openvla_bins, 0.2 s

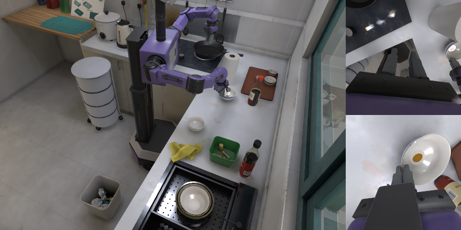R 349 -147 1649, 22 56 80, 78 -59 20, 6. L 271 -556 1734, -1 71 70, 51 61 -61, 30. Base. Camera 1899, 2 -71 -70

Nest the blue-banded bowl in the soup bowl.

128 119 119 128 128 128 1 128 128 128 128 128 128 81 128 128 128
